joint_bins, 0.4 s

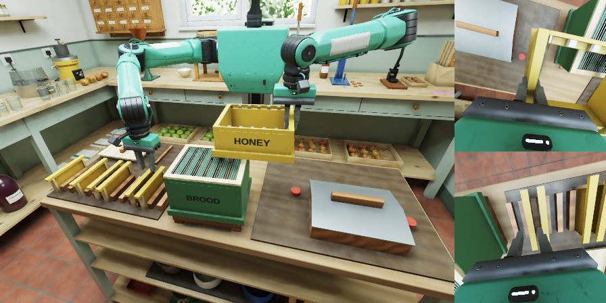R joints 94 31 -109 68 -81 74 36, 739 -240 142, 4 0 -100, 0 -100 0, 30. L joints 110 41 -106 96 -76 86 55, 616 219 286, 0 1 -100, 5 -100 -1, 14. Torso joints 661. Camera 1273 218 587, -81 -25 -52, -27 96 -4

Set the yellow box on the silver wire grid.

128 128 128 128 128 128 128 70 119 82 130 74 133 128 124 1 128
